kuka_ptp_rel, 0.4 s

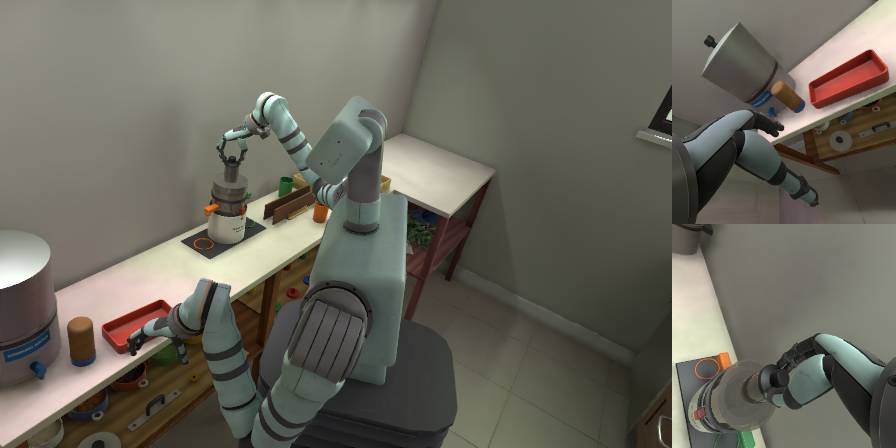R joints 27 61 30 103 109 -127 45, 462 -489 274, 0 0 -100, 100 9 0, 32, tips 13 17 104, 18 62 106, 4 62 105. L joints 18 1 -18 143 55 -156 82, 379 141 125, 0 0 -100, -100 0 0, 81, tips 13 10 103, 18 -89 104, 3 -89 105. Torso joints 211. Base. Camera 75 776 883, 3 -86 -50, -97 -14 19

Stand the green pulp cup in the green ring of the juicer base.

R: PTP_REL {A1 1.69, A2 3.86, A3 0.98, A4 -3.24, A5 4.17, A6 -2.40, A7 0.94}
R: GRIP(34.8)
R: SET_thumb({thumb_x -0.2, thumb_y -2.4, thumb_z 1.0})
R: SET_index({index_x 0.0, index_y 2.7, index_z 0.5})
R: SET_middle({middle_x -0.8, middle_y 1.6, middle_z -0.6})
L: PTP_REL {A1 -0.06, A2 0.16, A3 -0.11, A4 -0.02, A5 -0.08, A6 0.19, A7 0.04}
